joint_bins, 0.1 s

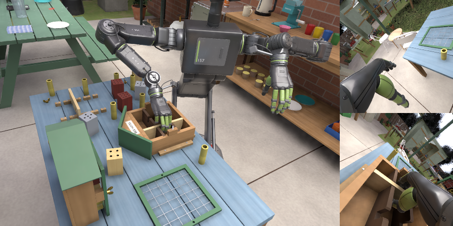R joints -58 115 30 132 16 -35 82, 433 -229 53, 23 2 -97, 88 43 21, 29, tips 16 24 124, 22 68 128, 3 69 126, -11 73 120, -19 34 60. L joints 107 45 -84 109 -106 87 -116, 501 162 267, 0 0 -100, -100 0 0, 96, tips 15 12 123, 21 -106 124, 4 -106 125, -13 -107 122, -28 -104 102. Torso joints 359. Base. Camera 1280 -285 771, -80 7 -60, 3 100 8

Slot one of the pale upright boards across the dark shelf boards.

128 128 128 128 128 128 128 65 128 128 128 128 128 128 128 128 128 127 123 127 128 128 128 128 128 128 128 128 128 128 255 128 128 128 128 128 128 128 128 128 128 128 128 128 128 128 128 128 128 128
